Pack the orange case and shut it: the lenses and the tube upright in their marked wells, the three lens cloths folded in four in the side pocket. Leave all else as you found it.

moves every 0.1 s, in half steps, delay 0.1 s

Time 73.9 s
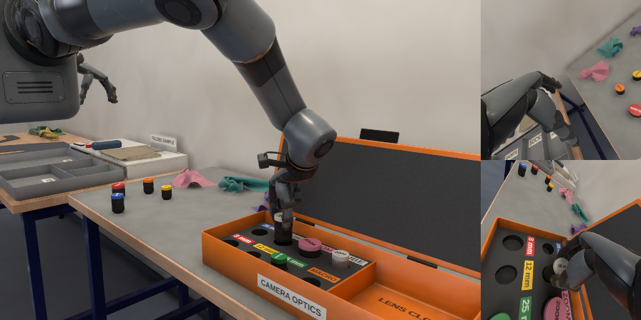C512 R526574441500600500479500598032t517521623i525569625m506570625r486543556e490473363 L379520589500600500426500433096t517513622i529394623m506393625r482393621e297507520

R500512500
R500514500
R500514500
R500514500
R500514500
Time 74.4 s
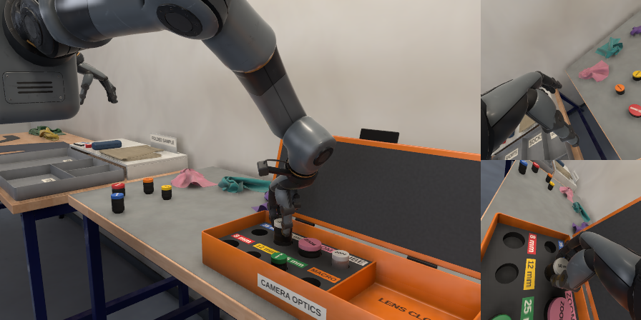C512 R526578441500600500479500598032t517521623i525569625m506570625r486543556e490476363 L379520589500600500426500433096t517513622i529394623m506393625r482393621e297507520

R499514498
R499514498
R500512500e504506507
R500510500e504504507
R501506502
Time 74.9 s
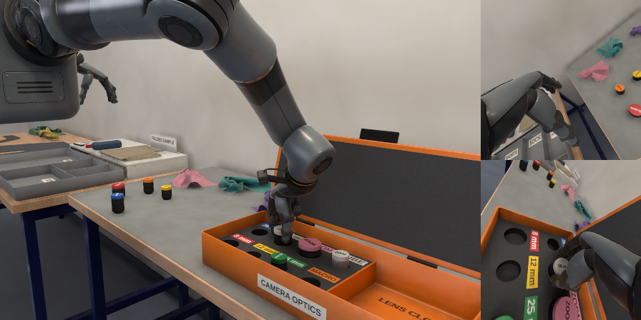C512 R526581441500600500479500598032t517521623i525569625m506570625r486543556e491478364 L379520588500600500426500433096t517513622i529394623m506393625r482393621e297507520

R497504499
R500500500
hold
hold
hold
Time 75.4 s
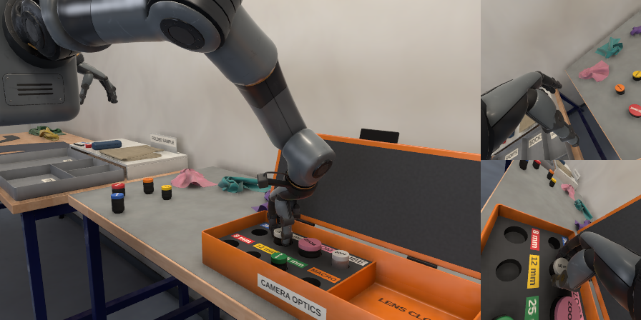C512 R526583441500600500479500598032t517521623i525569625m506570625r486543556e491479364 L379520588500600500426500433096t517513622i529394623m506393625r482393621e297508520

Rt501508499i500496499m500496499
Rt501500500i500499500m500499500
Rt500499500i500501500m500501500
Rt500499500i500502500m500502500
Rt500499500i500503500m500503500
Rt500498500i500503500m500503500
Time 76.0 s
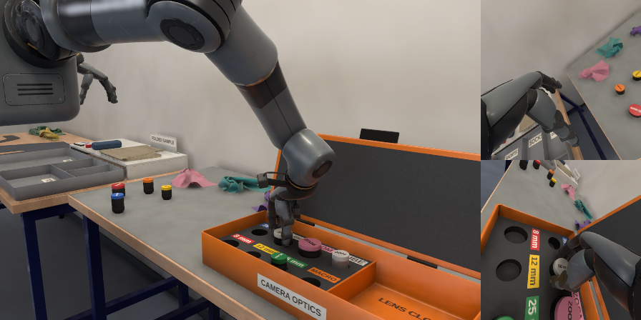C512 R526583441500600500479500598036t517519624i526571625m506572625r486543556e491479364 L379520589500600500426500433096t517513622i529394623m506393625r482393621e297508520

Rt500492500i501509500m500508500r500499504
Rt500494500r500499505
Rt500496500r500499505
Rt499500500r500499505
Rt500501500r500499505
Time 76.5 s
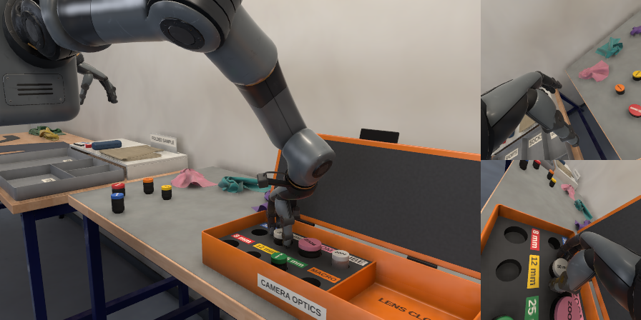C512 R526582441500600500479500598051t517512624i527580625m506580625r487541562e491479364 L379520589500600500426500433096t517513622i529394623m506393625r482393621e297508520

Rr500499504
hold
hold
R500486500t500498500i500503500m500502500
R500470500
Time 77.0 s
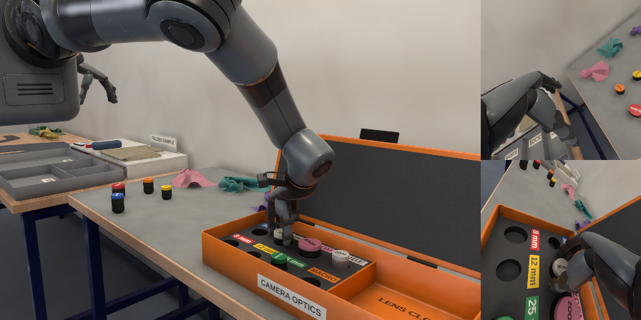C512 R526582441500600500479500598050t517513624i527580625m506580625r487540566e491478364 L379520589500600500426500433096t517513622i529394623m506393625r482393621e297508520

R500454500t500498500
R493444504
R475440521t500499500
R453446537
R437466550
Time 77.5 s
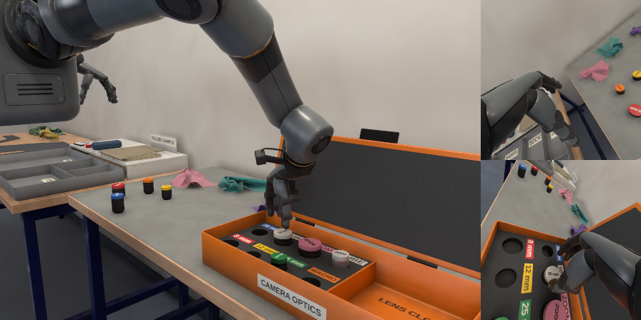C512 R522569444501600500479500598055t517511624i527583625m506582625r487540566e489467363 L379520588500600500426500433096t517513622i529394623m506393625r482393621e297508520

R428484558
R426492562
R425494565501498502500
R429496567
R431498570
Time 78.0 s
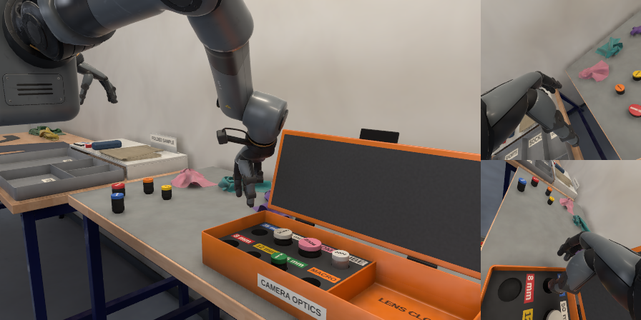C512 R503565460500600499479501598055t517511624i527583625m506582625r487540566e491472364 L379520589500600500426500433096t517513622i529394623m506393625r482393621e297508520

R435498573
R438500578
R441502578e520576542
R442502580e517578549
R446500579
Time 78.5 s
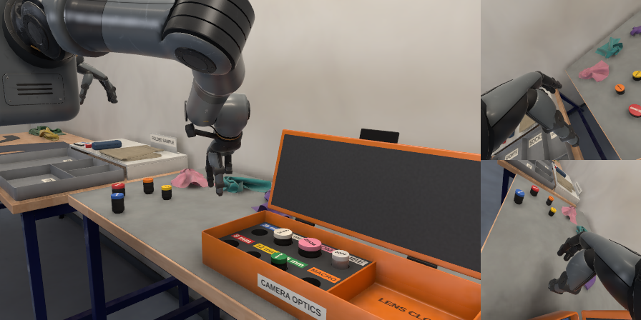C512 R486565480500600499479501598055t517511624i527583625m506582625r487540566e496491374 L379520589500600500426500433096t517513622i529394623m506393625r482393621e297507520

R445502578
R444500579
R444500579
R444500579
R444502576
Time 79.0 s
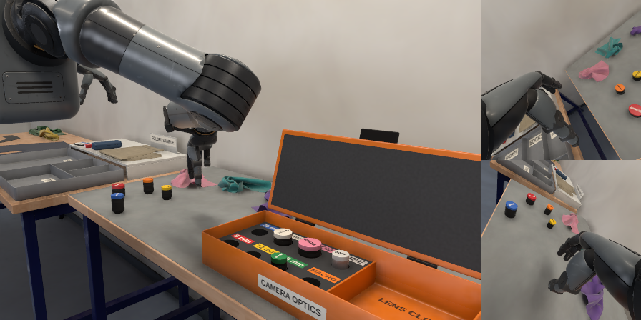C512 R473565499500600500479500598055t517511624i527583625m506582625r487540566e497507389 L379520588500600500426500433096t517513622i529394623m506393625r482393621e297507520

R444502579
R444502579
R444502579
R443500577
R444500576
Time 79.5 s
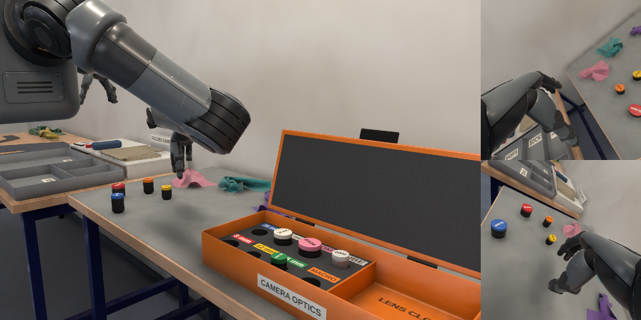C512 R457566523500600499479501598055t517511624i527583625m506582625r487540566e492521417 L379520589500600500426500433096t517513622i529394623m506393625r482393621e297507520

R445500578e473510588
R444502579
R444500579
R445500578
R444500579
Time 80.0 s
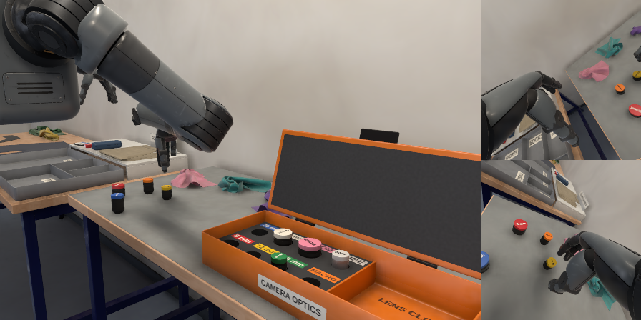C512 R442567544500600499479501598055t517511624i527583625m506582625r487540566e482522441 L379520589500600500426500433096t517513622i529394623m506393625r482393621e297507520

R445502578
R444502576
R446510575
R452522569
R471540544
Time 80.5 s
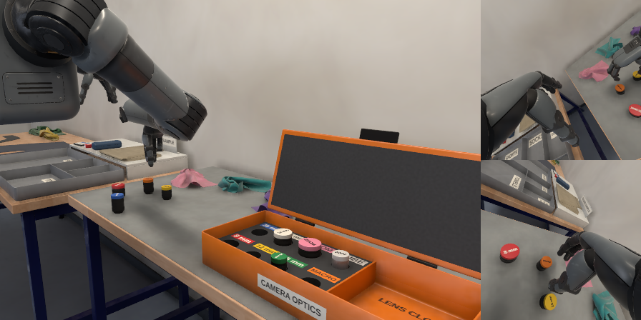C512 R427568565500600499479501598055t517511624i527583625m506582625r487540566e466519460 L379520589500600500426500433096t517513622i529394623m506393625r482393621e297507520

R489554519e478494517
R499552503e500490507
R503536498e506488506
R503518498502500499500e505494504
R500506500
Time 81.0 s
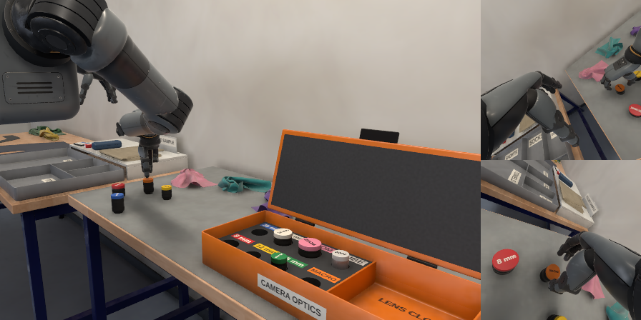C512 R424579569500600500480500598055t517511624i527583625m506582625r487540566e463517463 L379520589500600500426500433096t517513622i529394623m506393625r482393621e297507520

R500502500
hold
hold
R502506499
R500516500e500494504
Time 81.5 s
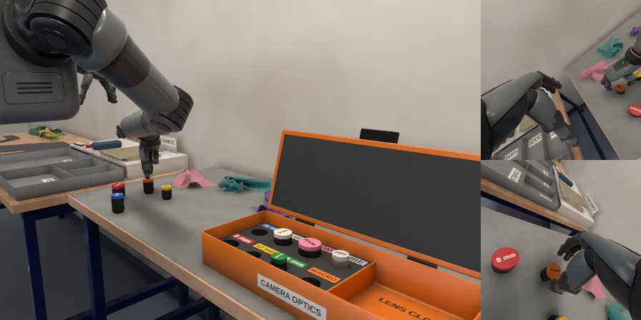C512 R424580569500600500480500598055t517511624i527583625m506582625r487540566e464517463 L379520589500600500426500433096t517513622i529394623m506393625r482393621e297507520

R497526499e501488509
R498530501e498488508
R498526501e495492508
R500518500e497494507
R502510499e499496503
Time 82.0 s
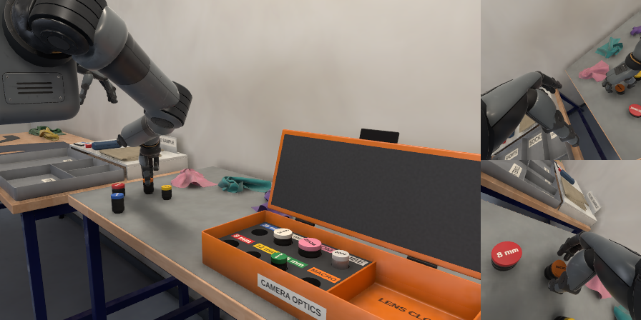C512 R424587569500600500479500598055t517511624i527583625m506582625r487540566e463514466 L378520589500600500426500433096t517513622i529394623m506393625r482393621e297507520

hold
hold
hold
Rt500505500i500495500m500494500
hold
Rt500505500i500495500m500494500
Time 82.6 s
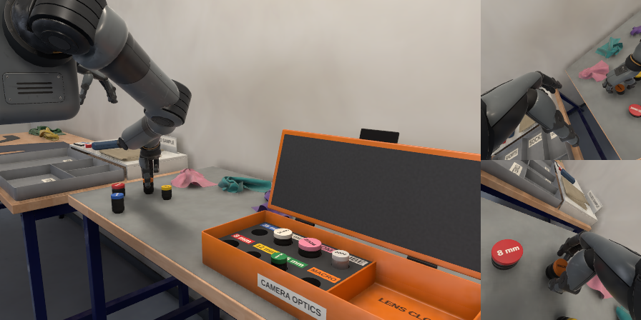C512 R424588569500600500480500598048t517514624i526579625m506578625r487540566e463514466 L378520589500600500426500433096t517513622i529394623m506393625r482393621e297507520

Rt500504500i500495500m500494500
Rt500504500i500495500m500494500
Rt500504500i499495500m500494500
Rt500504500i499495500m500494500
Rt500504500i499495500m500494500
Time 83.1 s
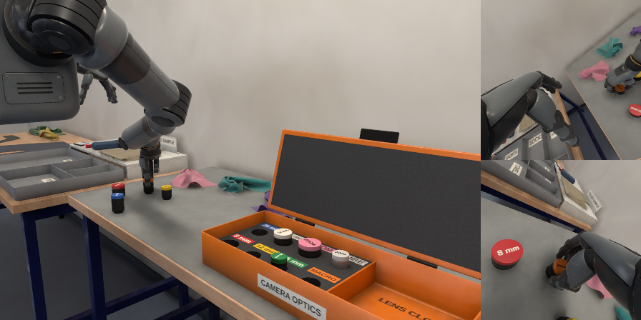C512 R424588569500600500480500598034t517520624i526572625m506569625r487540566e463514466 L378520589500600500426500433096t517513622i529394623m506393625r482393621e297507520

Rt500504500i499494500m500494500
Rt500499500i499494500m500499499
Ri499494500
Rt500505499i500498499m500496498
Rt501512498i500497499m500493498r500500499
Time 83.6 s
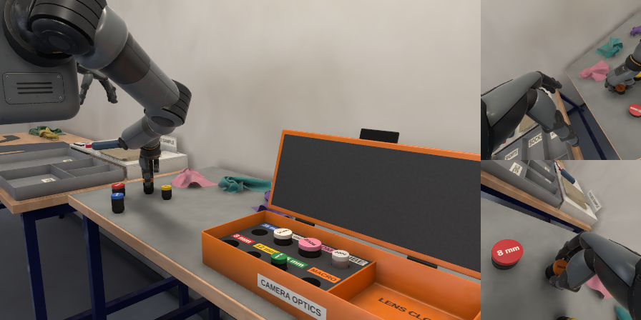C512 R424588569500600500480500598031t517518624i525566625m506567625r487540566e463514466 L378520589500600500426500433096t517513622i529394623m506393625r482393621e297507520

Rt501513498i500498499r500500497
Rt501513498i500496499
Rt501513498m500493498r500500497
Rr500500497
hold
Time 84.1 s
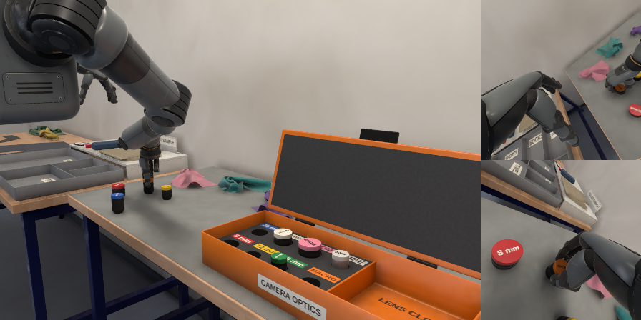C512 R424588569500600500480500598029t517521624i525566625m506566625r487540562e463514466 L378520589500600500426500433096t517513622i529394623m506393625r482393621e297507520

Rr500500497
R500492500
R500480500r500501497e516478506
R500462500e525466510
R500448500e528466506
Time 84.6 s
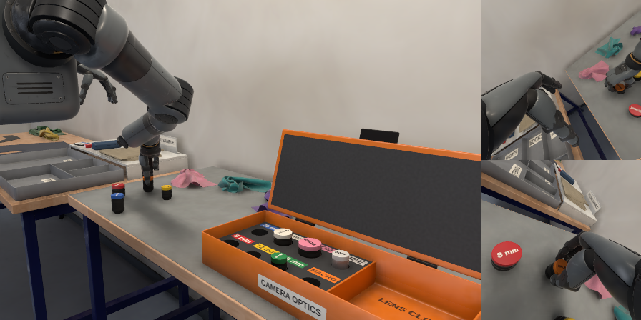C512 R424584569500600500479500598029t517521624i525566625m506566625r487541558e466511467 L378520589500600500426500433096t517513622i529394623m506393625r482393621e297507520

R503432493t501513497i500495498m500492497r500501499
R509418485t501515497i500494498m500491497r500501499
R525428465t501516497r500501499
R541450445t501517496i499493498m500490496r500501499
R555474429e568502435
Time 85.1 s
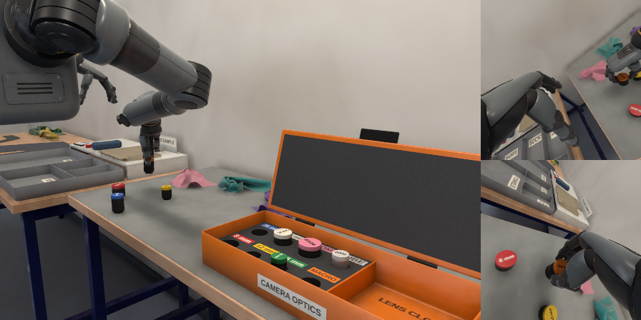C512 R427567564501600501479499598028t517521624i525566624m506566625r486542557e475504464 L378520589500600500426500433096t517513622i529394623m506393625r482393621e297507520

R557490423e563506428
R558498420
R558502420498498501500
R559502422
R558502420498500501500
